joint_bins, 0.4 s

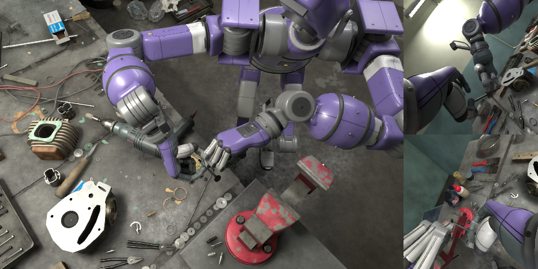R joints 124 77 -66 103 116 -78 86, 495 -245 273, -8 90 -44, 70 -26 -66, 0, tips 18 38 106, 19 52 108, 7 44 63, -10 43 56. L joints 130 8 -74 103 -139 54 -145, 516 -225 312, 59 -34 -73, -23 80 -56, 8, tips 18 -31 105, 18 -63 107, 6 -43 74, -10 -40 66. Torso joints 317. Camera 776 -248 1030, -44 -2 -90, -7 100 1

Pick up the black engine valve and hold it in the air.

128 128 128 128 128 128 128 1 128 128 128 128 128 128 128 128 128 128 128 128 124 123 119 122 111 126 132 5 129 122 126 129 134 126 128 128 127 128 128 127 128
